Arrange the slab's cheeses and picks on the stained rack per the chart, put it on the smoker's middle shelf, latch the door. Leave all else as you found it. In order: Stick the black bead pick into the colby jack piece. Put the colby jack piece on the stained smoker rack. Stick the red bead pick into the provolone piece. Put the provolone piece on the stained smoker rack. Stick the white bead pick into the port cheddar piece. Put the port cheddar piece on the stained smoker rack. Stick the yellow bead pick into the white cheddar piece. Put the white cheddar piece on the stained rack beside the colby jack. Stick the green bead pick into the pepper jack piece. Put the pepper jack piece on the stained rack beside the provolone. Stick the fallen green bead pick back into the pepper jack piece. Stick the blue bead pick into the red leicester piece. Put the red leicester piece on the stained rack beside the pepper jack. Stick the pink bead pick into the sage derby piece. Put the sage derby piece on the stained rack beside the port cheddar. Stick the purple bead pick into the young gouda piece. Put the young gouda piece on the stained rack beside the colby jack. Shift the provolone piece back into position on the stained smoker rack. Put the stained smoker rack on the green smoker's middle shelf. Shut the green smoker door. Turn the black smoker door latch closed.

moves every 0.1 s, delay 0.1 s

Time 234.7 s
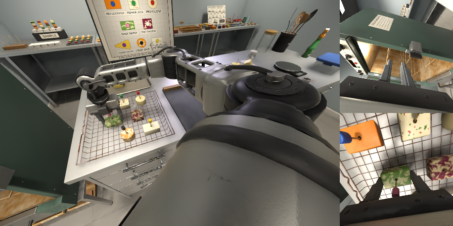C548 R433605334500600500594500533069e503543345 L392576243420500560500600500022e418566140 E446548

hold
R501506500
R500499501
hold
hold
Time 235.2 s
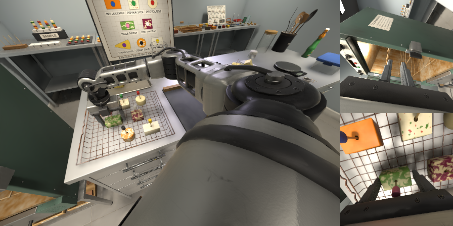C548 R433607334500600500594500533082e503543345 L392576243420500560500600500022e418566140 E446548

R500500500
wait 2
R500491500
R500480500
R502464502
R505454504
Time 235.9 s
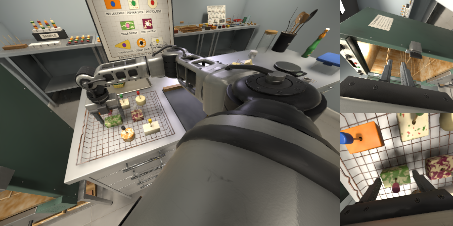C548 R433603334500600500594500533082e504542345 L392576243420500560500600500022e418566140 E446548

R512460509500503500500
R519475515500507500460
R527489520500511500460
R532496524500515500460
R539500530500518500486
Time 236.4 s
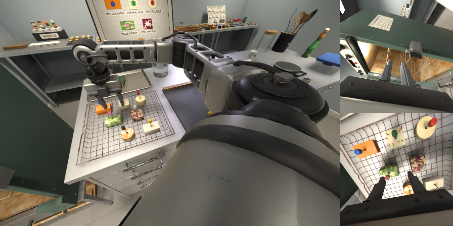C548 R441586340500600500597500524044e513535349 L392576243420500560500600500022e418566140 E446548

R545501535500519500500
R548501537500519500500
R549501537500520499500
R549502537500520499500
R548502537500519500500
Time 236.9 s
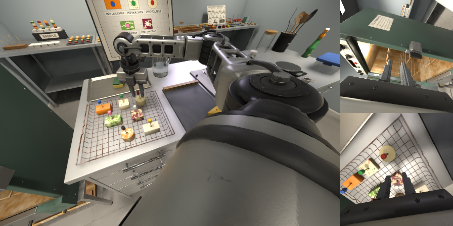C548 R465586358500600501599500489030e536534350 L392576243420500561500600500022e418566140 E446548

R548501537500519500500
R548501537500520500500
R548501537500520500500
R549501537500519499500
R549501537500519499500
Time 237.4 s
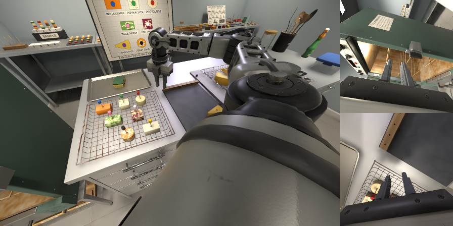C548 R491587377499600500589501454030e556532346 L392576243420500560500600500022e418566140 E446548

R548501537500520500500
R548501537500520500500
R548502537500519500500
R548502537501519499500
R548501537501520499500
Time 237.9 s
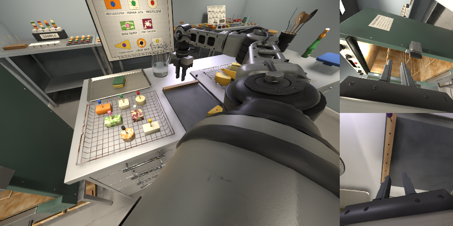C548 R517588397500600499567500426030e564531342 L392576243420500560500600500022e418566140 E446548

R546501535501519500500
R542501532500517500500
R532501525500513499500e485499507
R520501517501509499500
R510499509
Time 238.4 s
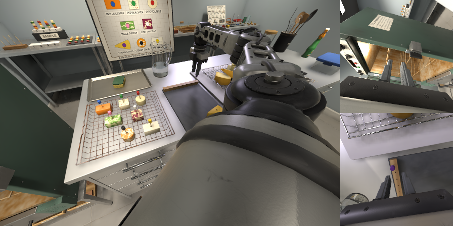C548 R540588414500600499540499408030e559532345 L392576243420500560500600500022e418566140 E446548

hold
R500500501500500500500
hold
R499500500
hold
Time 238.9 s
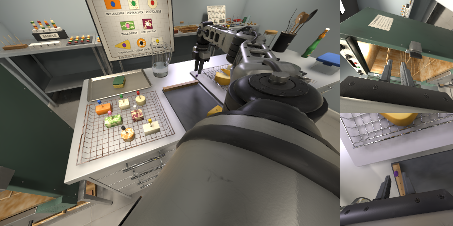C548 R543588416500600500536500407030e557532346 L392576243420500560500600500022e418566140 E446548

hold
R500507500
R500514500
R500517500
R500516500
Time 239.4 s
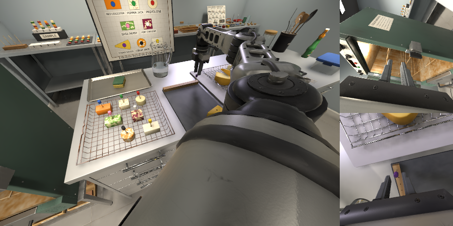C548 R543591416500600500536500407030e557532346 L392576243420500560500600500022e418566140 E446548

R500511500
R500505500500500500480
R499501500
hold
hold
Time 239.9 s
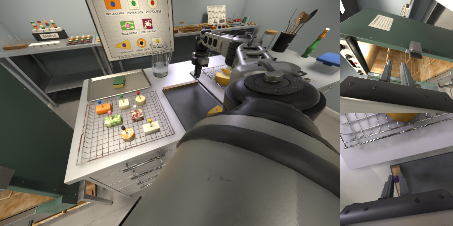C548 R543596416500600500536500407013e556534346 L392576243420500560500600500022e418566140 E446548

hold
R500496500500500500496
R500491500
R500483500
R500477499500499500500
R502478492500494501500
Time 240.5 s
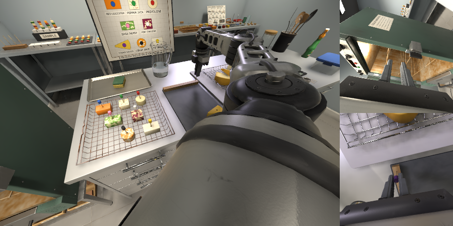C548 R543592416500600500536500407013e556533346 L392576243420500560500600500022e418566140 E446548

R505482482500488500500
R508489468500480500500
R509496457500473500500
R510499450499469500500
R510499447499467500500e542494465
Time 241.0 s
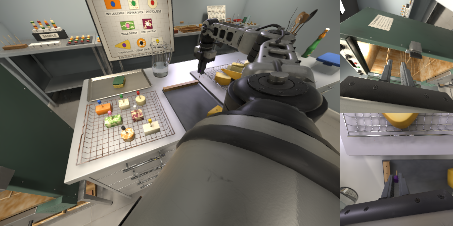C548 R545584404501600501561501421013e573529337 L392576243420500560500600500022e418566140 E446548

R511500447499466500500
R511500447499466501500
R511499447498467500500
R511499448499467500500
R511499448499466500500e523498458
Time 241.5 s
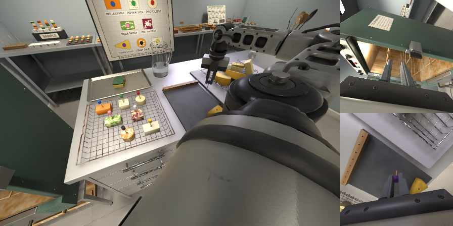C548 R551583376500600501595500470013e592525317 L392576243420500560500600500022e418566140 E446548

R511499448499466500500e521500455
R510500451499468500500e516500458
R509500457499471500500
R506505471499480500500
R504510485499491500500
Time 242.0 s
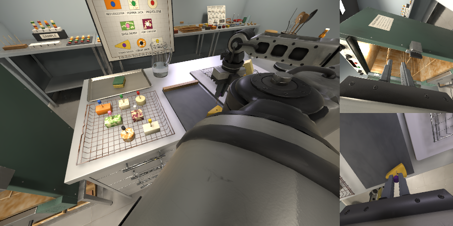C548 R556583350500600501596499528013e602524294 L392576243420500560500600500022e418566140 E446548

R502508495
R500504499
hold
R500500500
hold
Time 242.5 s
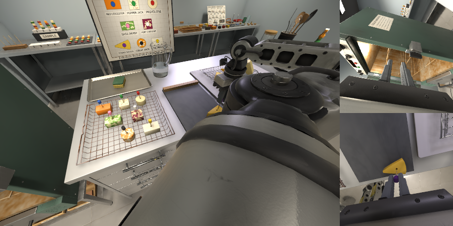C548 R557586346500600500593500535013e602524291 L392576243420500560500600500022e418566140 E446548

R500501501
R500503502
R500506502
R500509501
R499511501
R499511500
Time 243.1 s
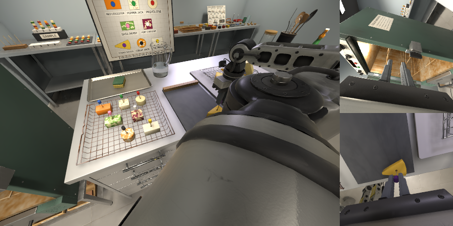C548 R557589346500600500594500535013e602524291 L392576243420500560500600500022e418566140 E446548

R500509500
R501507500500499500540
R500503500500499500540
R500500500500500500540
R500499500500501500540
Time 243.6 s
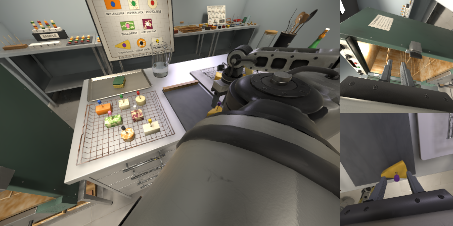C548 R557593346500600500593500536053e602524292 L392576243420500560500600500022e418566140 E446548

R500500500500500500540
R500500500500500500512
hold
hold
hold
R497504498e501505499
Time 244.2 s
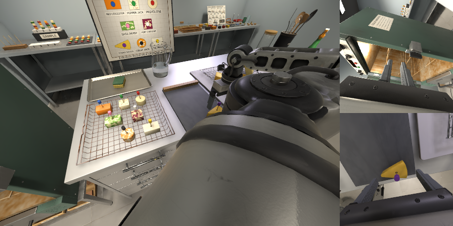C548 R557593346500600500593500536101e602524292 L392576243420500560500600500022e418566140 E446548

R494510496500499501500
R495520497
R498528498
R499526499
R500518500501500500480
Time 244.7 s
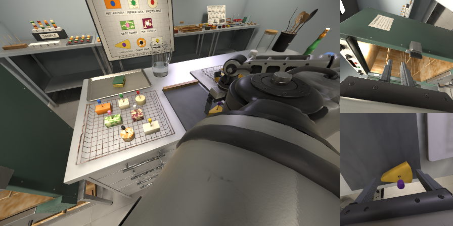C548 R555601345500600500593501536101e602525294 L392575243420500560500600500022e418566140 E446548

R500509500
hold
hold
R500500500
R500494500499500500496e501502498
R500484500e501500496
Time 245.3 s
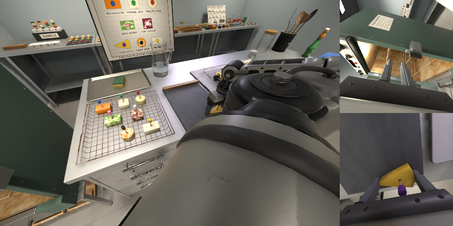C548 R555604345499600501593500537084e601525295 L392575243420500560500600500022e418566140 E446548

R498467499e502497492
R494453497e501495493
R480450494e499496503
R465457489
R451473485
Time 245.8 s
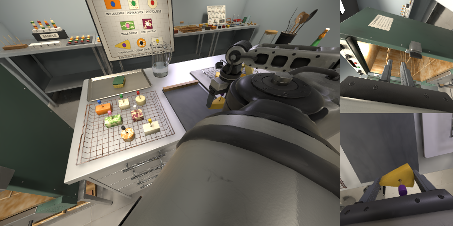C548 R551587344499600500593500536084e602525293 L392576243420500560500600500022e418566140 E446548

R443489481
R439497480500501500500e476505554
R439499481e467508559
R439500481
R439500480
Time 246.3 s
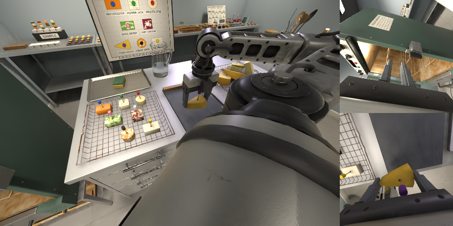C548 R522579335500600500593500536084e591526317 L392576243420500560500600500022e418566140 E446548

R439500480
R439500481
R439500480500501501500
R439500480
R439500480500501500500e424505520
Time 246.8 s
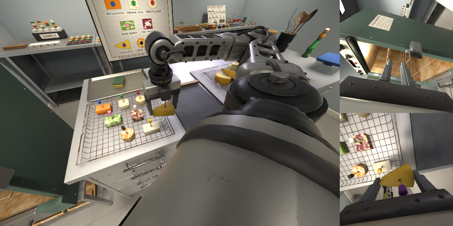C548 R489580325500600500594500535084e558531345 L392576243420500560500600500022e418566140 E446548

R439500480
R439499480
R439499480
R439500480500500501500
R441503481
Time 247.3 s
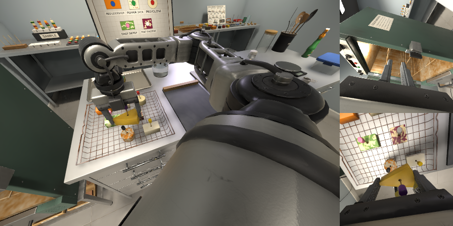C548 R457579314501600500594499534084e518533350 L392575243420500560500600500022e418566140 E446548

R448509484
R457517487500501501500
R469528491
R480536494
R490541497
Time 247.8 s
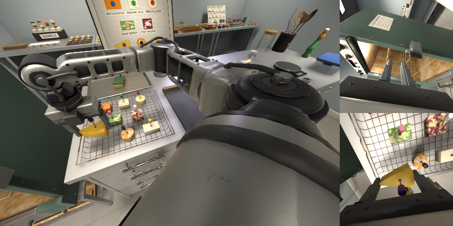C548 R431587306500600500594499533084e494537341 L392576243420500560500600500022e418566140 E446548

R496541499
R499533501
R500522501
R500513500
R500506500500499500510
